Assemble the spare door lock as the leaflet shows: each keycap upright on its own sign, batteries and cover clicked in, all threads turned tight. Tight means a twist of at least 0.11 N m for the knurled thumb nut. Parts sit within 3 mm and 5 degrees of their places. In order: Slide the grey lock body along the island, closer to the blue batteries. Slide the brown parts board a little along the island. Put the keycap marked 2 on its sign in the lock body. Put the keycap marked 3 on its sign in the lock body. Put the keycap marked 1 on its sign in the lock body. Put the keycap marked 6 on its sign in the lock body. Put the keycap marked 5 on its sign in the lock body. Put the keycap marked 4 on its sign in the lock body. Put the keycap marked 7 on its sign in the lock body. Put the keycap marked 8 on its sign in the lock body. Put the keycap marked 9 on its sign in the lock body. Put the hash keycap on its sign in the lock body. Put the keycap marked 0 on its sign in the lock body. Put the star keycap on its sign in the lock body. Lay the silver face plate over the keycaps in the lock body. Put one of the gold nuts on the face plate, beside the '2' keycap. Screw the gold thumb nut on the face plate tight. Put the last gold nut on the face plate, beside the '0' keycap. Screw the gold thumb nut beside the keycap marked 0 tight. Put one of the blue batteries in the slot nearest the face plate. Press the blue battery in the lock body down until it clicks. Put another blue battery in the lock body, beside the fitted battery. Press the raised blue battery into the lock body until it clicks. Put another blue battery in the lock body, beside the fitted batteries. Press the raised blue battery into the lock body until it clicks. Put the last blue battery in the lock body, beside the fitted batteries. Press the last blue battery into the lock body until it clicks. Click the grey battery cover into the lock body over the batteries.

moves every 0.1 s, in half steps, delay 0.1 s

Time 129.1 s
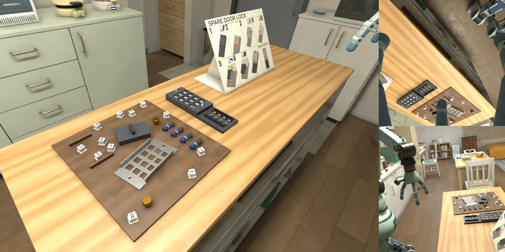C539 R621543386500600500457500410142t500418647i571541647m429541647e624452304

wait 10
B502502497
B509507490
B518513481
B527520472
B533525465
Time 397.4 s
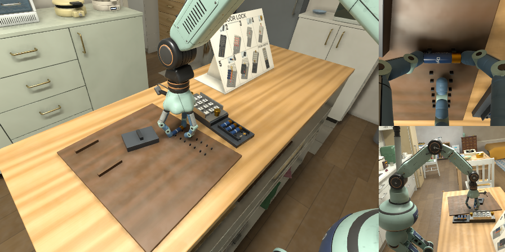C539 R497613382505600496595497532048t500465646i531519647m478512644e537489340

R500470500
R503450500
R513438497500502500500i495491498
R538444498502504501500
R568464494502506501500
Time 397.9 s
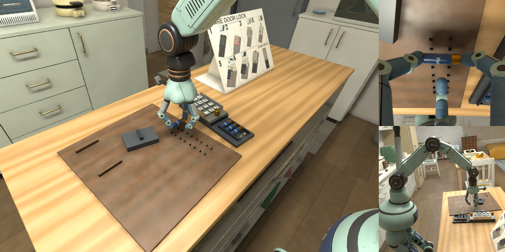C539 R498603381505600496595497531047t500465646i529520647m478512644e540483337

R596482491502508501500
R613494490503508503500
R620500490503510503500
R624502488503510503500
R614506488502508501500
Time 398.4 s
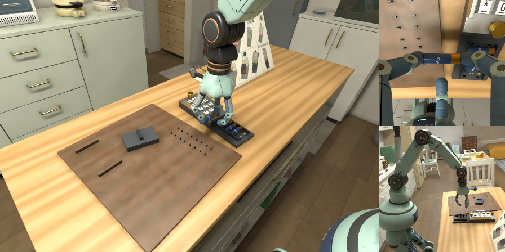C539 R524598379502600498597499524047t500465646i529520647m478512644e555470333

R601512491502508501500
R573528493502506501500
R542540496501504498500
R517536498i495490498
R504526501
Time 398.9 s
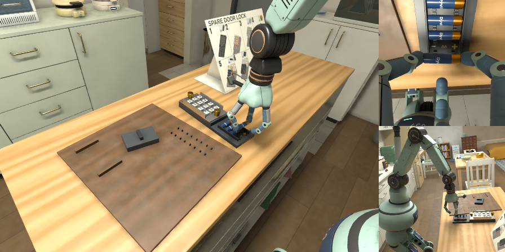C539 R547603377500600500598500518047t500465646i529520647m478512644e564467334

R500512500
R500504500
hold
hold
hold
R500504500502498501500
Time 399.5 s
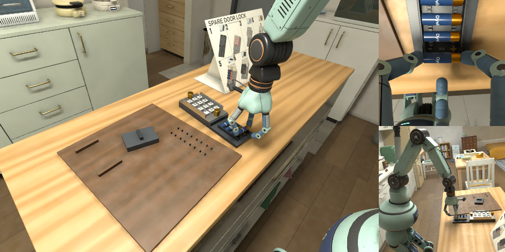C539 R548607377500600500598500517048t500465646i530519647m478512644e563469336

R499508502
R500512500
R500510500
hold
R500502500
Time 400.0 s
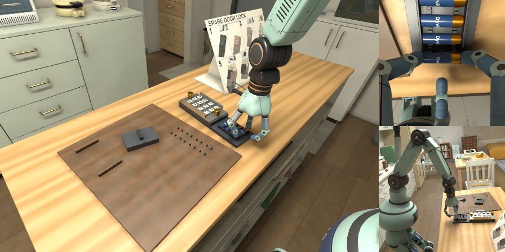C539 R548609377500600501598500518048t500465646i530519647m478512644e562470338

Rt500505499i495494498
Rt500502500i498498500
Rt500499500i501500500m499501500
Rt500497500i503501500m497502500
Rt500495500i505502500m495503501
Rt500493500i506502500m489506502
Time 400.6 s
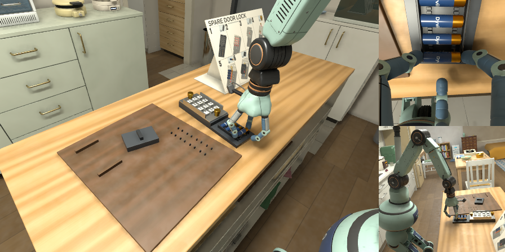C539 R548609377500600501598500518052t500463647i532520647m477513644e562470338

Rt500496500i503501500m489506502
Ri501500499
Rt500501500m495503501
hold
hold
R500490500
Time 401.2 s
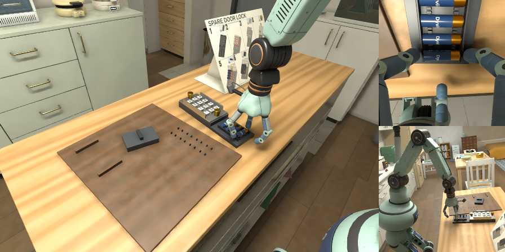C539 R548609377500600501598500518066t500458647i536521646m465520647e562470338

R503480503
R514484509
R524492518497500500500
R532498524
R535500524
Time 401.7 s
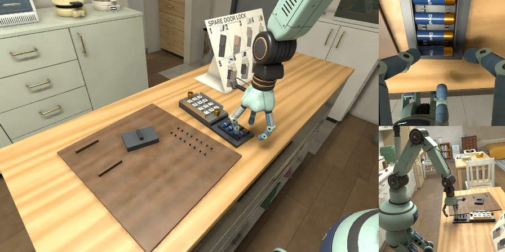C539 R551606379500600500598500518066t500459647i536521646m465520647e565468337

R521504512
R506508505
R500512503
R500514500
R501514498
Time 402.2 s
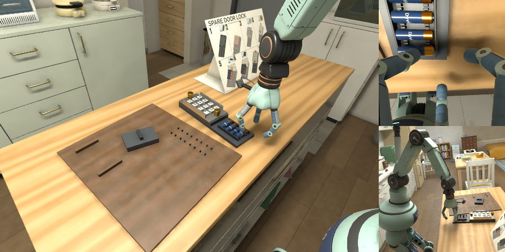C539 R555608383500600500598501518067t500459647i536521646m465520647e566470340

R501514498
R500510500500500497500
hold
hold
R501494498
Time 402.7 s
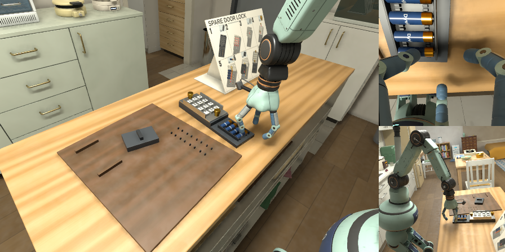C539 R555609383499600499598501518066t500459646i536521646m465520647e566471341

R500478500t500505500i495497500m505497500
R493456499t500512500i490494500m511494500
R481444497500498500500t500512500i490494500m511494500
R451456496500494500500t500512500i490494500m511494500
R423478493500492500500t500505500i491495500m505497500
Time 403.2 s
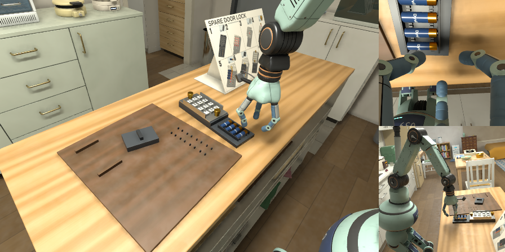C539 R553601382500600500598500519048t500469647i528517646m473516647e567466335

R397490490500490500500t500505500i496497500m505497500
R384498489500490500500t500501500i499499500m501499500
R380500488500488500500t500506498i494496498m508495497
R380500488499488502500t500501500i499500500m501499500
R380500488499488502500t500506498i493496497m508495497
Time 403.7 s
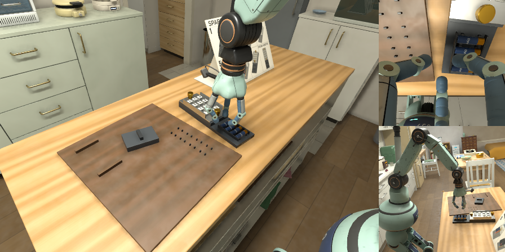C539 R526597380501600500596499528031t500476646i521512646m480512647e556469332

R380500488500488503500t500498501i501501501m498501501
R381500490500488503500t500499501
R381500490502490501500
R380500488502488501500
R384502489500488503500
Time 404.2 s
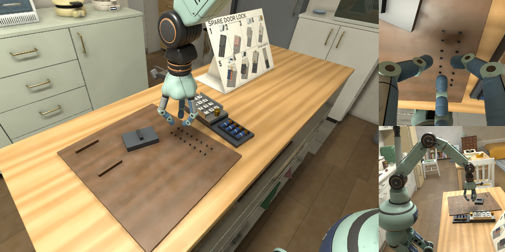C539 R492597376501600500592499539028t500477647i519511646m481511646e541478332

R397510490500490503500
R418520492499492502500
R451524496
R478522498500498503500
R494512501
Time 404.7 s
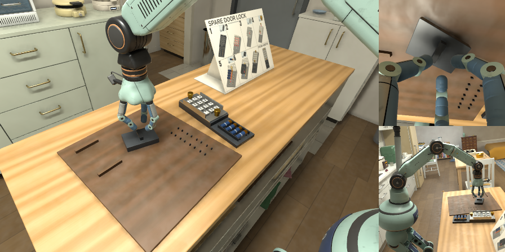C539 R468601374501600499589500546029t500477647i519512647m481511646e528492332

R500504500
hold
hold
R500506500
R500512503
R500520503
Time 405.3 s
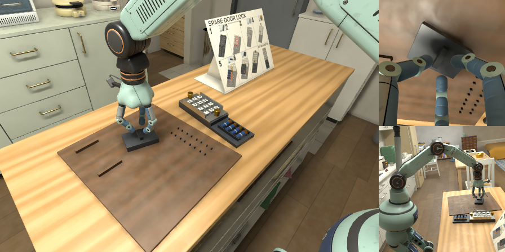C539 R467603374499600500588501547029t500477647i519512647m481511646e527493332

R500526500
R500522500
R500512500
hold
R500502500
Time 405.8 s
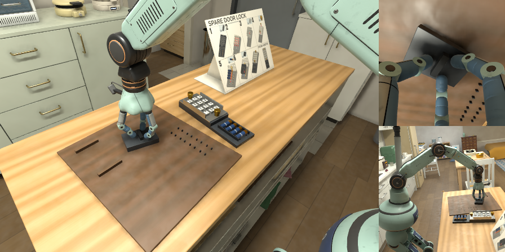C539 R467608374500600500588501547029t500477647i519512647m481511646e526496333

Rt500505500i496497500m504498500
hold
Rt500506500i496497500m504498500
Rt500505500i495497500m504498500
Rt500505500m504498500
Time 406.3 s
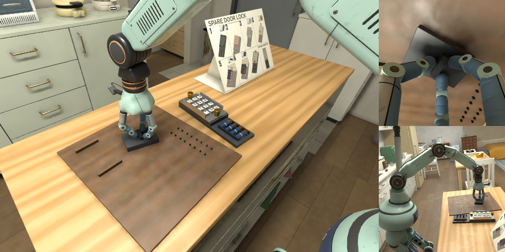C539 R467609374499600500588501547021t500482647i516509647m484509647e526496334

Rt500506500i495497500m504497500
Rt500500499i495497500m505497500
Ri494496499m500500499
Ri494496499
Ri494496499
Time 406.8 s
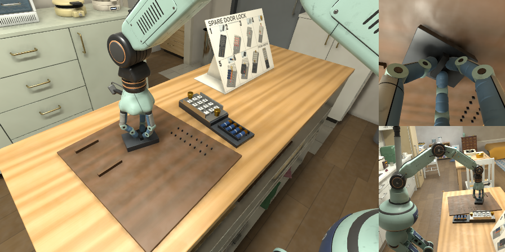C539 R467608374499600500588501547014t500483647i511507648m488507647e526496333

Ri494496499m499500500
Rt500502499i496497498m501499500
Rt500507497i492495494m507496497
Rt500511495i488492491m512493494
Rt500512495i488491491m512493493
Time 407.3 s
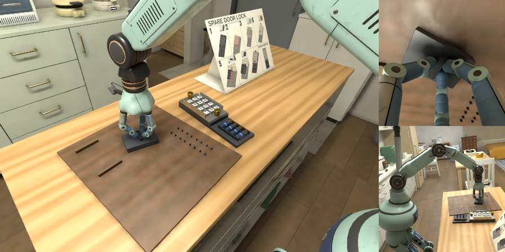C539 R467609374500600500588501547008t500484646i506506646m490506645e526496333

Ri490490493m508494495
Rt500511495
hold
Ri491489493
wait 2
R500486500
R502470501
R504456501501498498500
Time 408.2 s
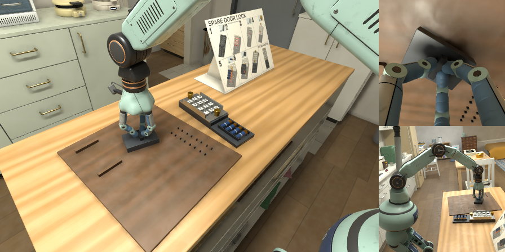C539 R467607374499600500588501547006t500484646i505505646m492506644e526495333

R514450502501492498500i492488493m506494496
R537462505500472500500
R565482512498452499500
R592494517498434499500
R613498521498420499500
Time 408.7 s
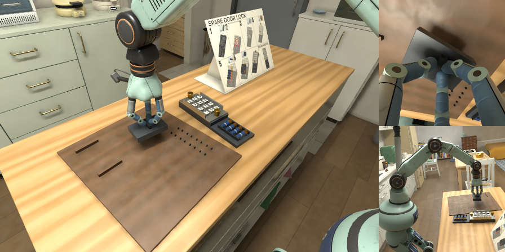C539 R475598376500600500577500564006t500484646i505505646m492505644e533486332

R620498522498414499500
R617500522498414499500t500512494i493488493
R620500522497412500500
R620500522496414499500
R621500523498412499500
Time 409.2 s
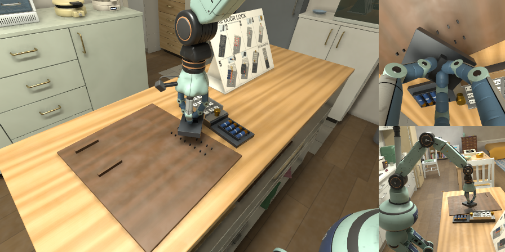C539 R507598381499600499508501600006t500484646i505505646m492505644e548475334

R614502522498416499500i493487493m505494496
R600512518498428499500
R578522515498442499500
R546524510498464499500t500511495i488492492m508495495
R520522504500484500500
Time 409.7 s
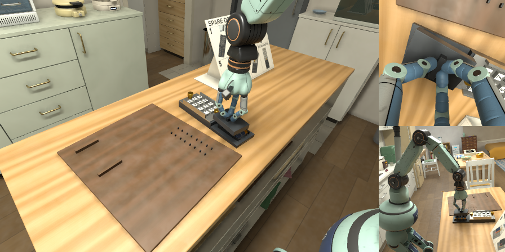C539 R536600387500600497440502580006t500484646i506504646m492505644e560471338

R504512501501494498500
R500504500
hold
hold
R497502500497498500500
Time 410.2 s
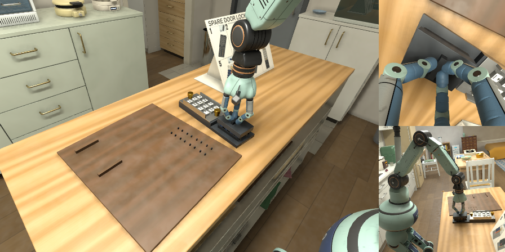C539 R539603387501600497434503575006t500484646i505505646m492505644e560472339

R496504502496496499500
R496510502496498499500
R499514502
R500516500i490490492
R501514498
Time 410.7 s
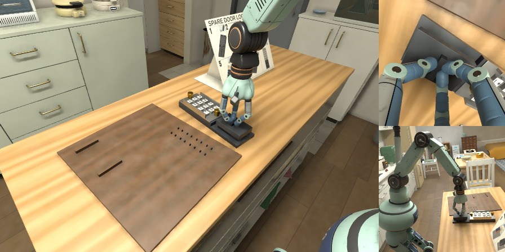C539 R538605388502600495433505574006t500484646i505505646m492505644e559474341

R500512500
R500510500
R500508500
R500510500
R500512500
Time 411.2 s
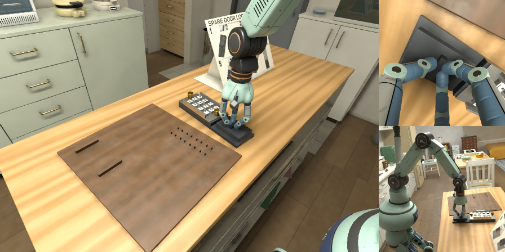C539 R538608387501600495433505574005t500484646i505505645m492505644e558475343

R500514500
hold
Ri489492492
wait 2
Rt500506498i494495497m504497498
R499508502t500499500i500499500m500499500
R499506502t500498500i502501500m498501500
R500504500t500496500i504502500m496502500
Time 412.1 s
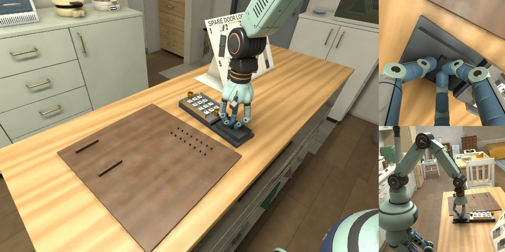C539 R538608387502600495433505574007t500483646i505505645m492505644e558476343

Rt500491500i514508501m492505501
R500500500t500490500i517508501m491505502
R500492500t500490501i518508501m492504502
R500482500t500497500i515506501m493504502
R501458498t500503500i504501501m496502501
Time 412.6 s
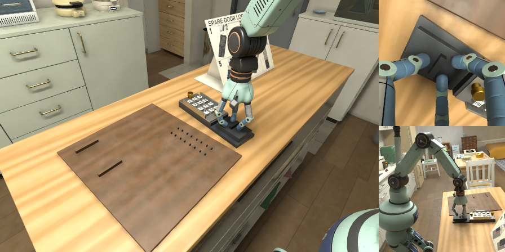C539 R538607387501600495433505574034t500472646i522513646m482510646e558475342

R501436498i498498501
R508420494i495497500
R516412484i496498500
R530414470
R539420462
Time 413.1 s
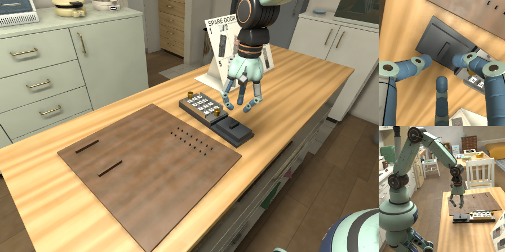C539 R541587385501600495433504574033t500476646i521512646m479512646e564465332

R532442467
R521464478
R510484491
hold
hold
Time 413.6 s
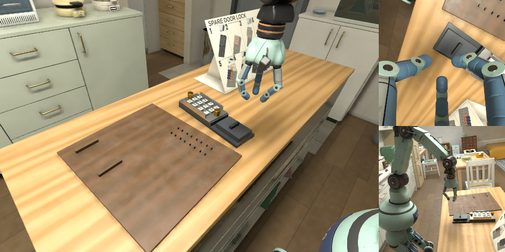C539 R547575379501600495433505574032t500476646i521512646m479512646e571457320

hold
hold
hold
hold
hold
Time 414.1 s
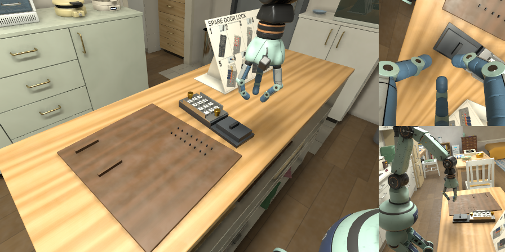C539 R547575379501600495433505574032t500476646i521512646m479512646e571457320

hold
hold
hold
hold
hold
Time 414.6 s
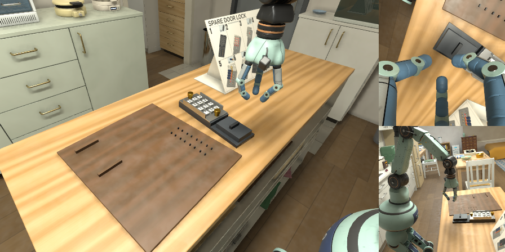C539 R547575379501600495433505574032t500476646i521512646m479512646e571457320

done
